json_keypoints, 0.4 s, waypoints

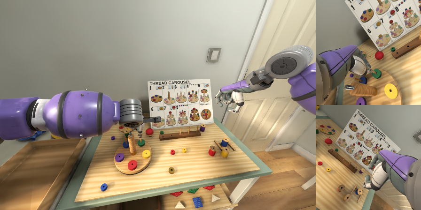R 534 -345 231, 0 0 -100, 99 17 0, 12, tips 17 28 106, 18 66 108, 6 43 74, -10 40 66. L 583 14 98, 4 1 -100, -100 0 -4, 0, tips 15 -39 125, 16 -56 126, 6 -44 70, -10 -40 63. Base. Head -8 29. Camera 202 -13 459, 87 -13 -48, -15 -99 0
{"right": {"points": [534.2, -344.8, 351.4, 517.8, -347.7, 231.4, 549.7, -342.2, 231.3], "thumb": [17.0, 27.5, 106.3], "index": [17.7, 66.3, 107.8], "middle": [5.9, 43.3, 74.1], "ring": [-9.7, 39.9, 65.8]}, "left": {"points": [579.3, 13.5, 218.3, 573.5, 14.4, 98.0, 593.5, 14.5, 98.7], "thumb": [15.1, -39.2, 124.9], "index": [15.9, -56.2, 126.1], "middle": [6.4, -43.6, 70.1], "ring": [-9.9, -40.3, 62.8]}, "base": [0.0, 0.0, 0.000], "head": [-0.148, 0.500]}

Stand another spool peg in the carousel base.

{"right": {"points": [534.2, -344.6, 351.0, 517.8, -347.4, 231.1, 549.8, -341.9, 231.0], "thumb": [16.9, 27.3, 106.3], "index": [16.9, 66.4, 107.7], "middle": [5.9, 43.4, 74.3], "ring": [-9.8, 39.9, 65.9]}, "left": {"points": [578.5, 14.3, 216.1, 572.6, 14.6, 95.9, 592.6, 14.6, 96.5], "thumb": [15.4, -44.8, 123.1], "index": [17.0, -50.7, 124.1], "middle": [6.4, -43.5, 70.8], "ring": [-9.9, -40.3, 62.7]}, "base": [0.1, 0.0, 0.000]}
